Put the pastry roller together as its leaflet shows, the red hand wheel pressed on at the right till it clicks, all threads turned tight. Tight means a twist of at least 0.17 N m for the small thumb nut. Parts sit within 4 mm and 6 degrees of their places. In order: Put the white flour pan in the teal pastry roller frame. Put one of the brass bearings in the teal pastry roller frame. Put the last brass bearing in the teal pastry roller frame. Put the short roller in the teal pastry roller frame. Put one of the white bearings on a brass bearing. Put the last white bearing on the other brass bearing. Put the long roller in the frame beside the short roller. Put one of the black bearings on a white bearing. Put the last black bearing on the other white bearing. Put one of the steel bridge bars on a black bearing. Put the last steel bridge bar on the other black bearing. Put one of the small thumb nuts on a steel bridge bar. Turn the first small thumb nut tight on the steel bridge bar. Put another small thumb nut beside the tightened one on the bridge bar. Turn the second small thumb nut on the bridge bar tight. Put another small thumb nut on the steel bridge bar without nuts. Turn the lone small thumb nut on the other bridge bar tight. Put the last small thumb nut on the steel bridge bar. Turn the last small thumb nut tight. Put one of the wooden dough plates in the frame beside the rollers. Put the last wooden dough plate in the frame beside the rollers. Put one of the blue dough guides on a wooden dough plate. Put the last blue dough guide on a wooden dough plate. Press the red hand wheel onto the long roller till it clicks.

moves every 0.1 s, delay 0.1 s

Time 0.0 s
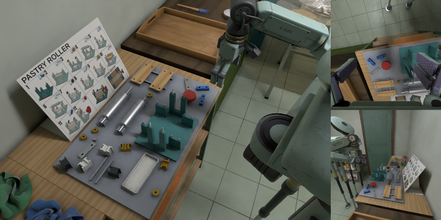C551 R554652413500600500439500421120e636623393

hold
B499499506
B495495521
B491490539
B488487550
B488487551
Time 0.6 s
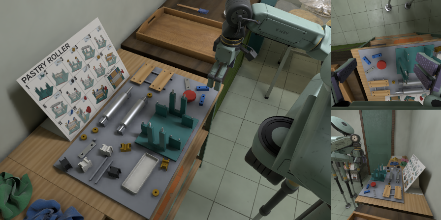C551 R549652408500600500445500417120e634623395

B490490542
B494494525
hold
hold
hold
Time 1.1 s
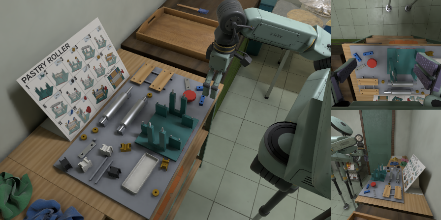C551 R544652402500600500454500411120e628623397

hold
R498500498500501500500
R489501490500509500500e492494503
R477503480500518500500e480494511
R464505470500526500500e467492517
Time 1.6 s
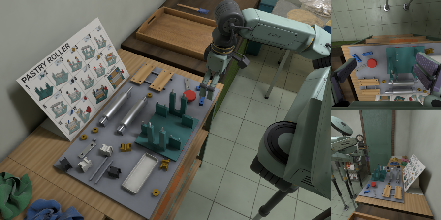C551 R541652399500600500446500416120e627622397

R456507464500532500496e455495523
R453509460500536500500e444500527
R452510459500537501488e440499523
R452512459500536501500e441494515
R452514458499536501488e441490508
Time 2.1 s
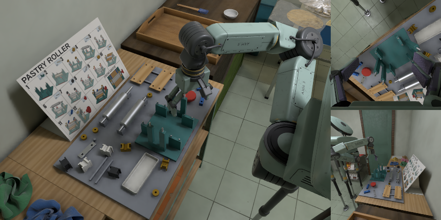C551 R518656380501600501408501461110e603619408

R453516459499536501500e436500508
R454519461499535501489e434507507
R454524462500534501500e433512504
R456529463500533501488e436517501
R462535468500528501500e447515497
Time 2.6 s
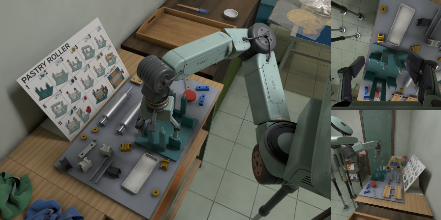C551 R494667360501600501403501523092e569619411

R469539474500523501484e458515496
R480537483500515502500e474516499
R490531492499508502500
R497517498
hold
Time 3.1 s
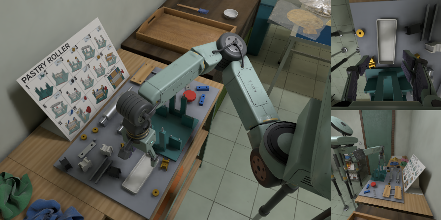C551 R483684350501600500414501551074e549626410

hold
hold
hold
R499514501
R499528501
R499536501
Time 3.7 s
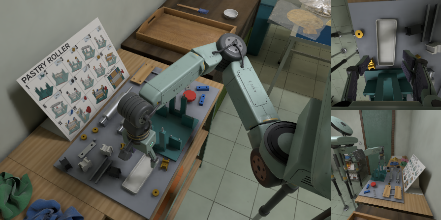C551 R482687350500600500414500551074e549628411

R500536500
R500529500
R500519500
R500509500
hold
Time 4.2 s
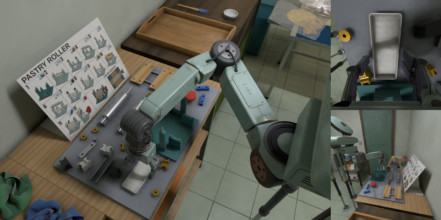C551 R482703350500600500414500551074e547635412

hold
R500500500
R500500500500500500478
hold
hold
hold
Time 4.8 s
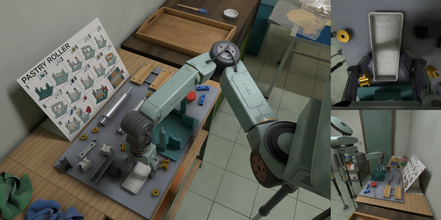C551 R482703350500600500414500551070e547635412

hold
hold
hold
R500500500500500500493
R500500500500500500504
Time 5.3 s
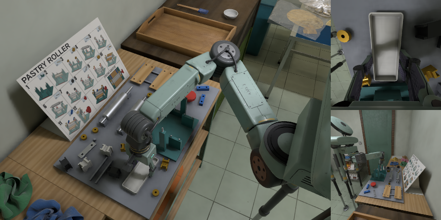C551 R482703350500600500414500551057e547635413

hold
hold
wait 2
R500484500
R500467500
R500450500
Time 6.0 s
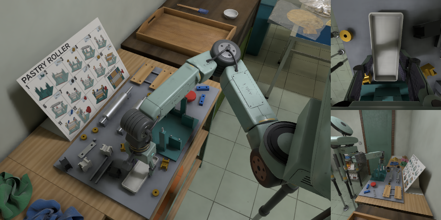C551 R482699350500600500414500551057e548634412

R500441500
R500435501
R503436504
R509441517500499499500
R516450531
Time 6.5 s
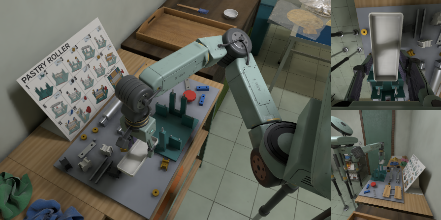C551 R483668351499600500414500551057e551621409

R523465545500499499500
R527479554501498499500
R529493558
R529502558500498499500
R527509553e547508504
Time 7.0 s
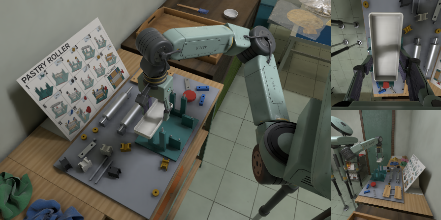C551 R496655377500600500412500548057e571622413

R524512546501499500500e543504500
R518514533501499500500e530508501
R510513519e515509502
R503509508e506505501
R501503503e501503501
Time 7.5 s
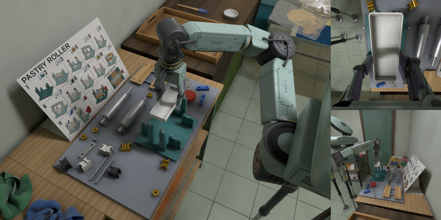C551 R505661394500600500411500546057e588628415

Re500500500
hold
hold
R500509499e505496498
R501519499e509493496
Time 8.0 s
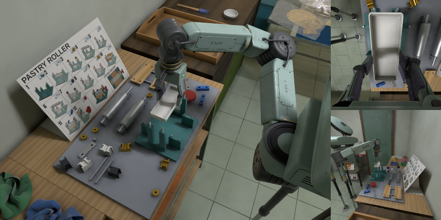C551 R505662395500600500411500546057e589628415

R501526500e508500499
R500528500
R500530500
R500531500
R500530500
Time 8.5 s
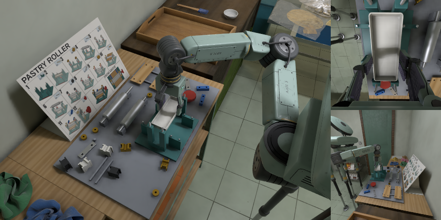C551 R506676394500600500411500546057e592630415

R500531500
R500531500
R500530500
R500529500
R500527500
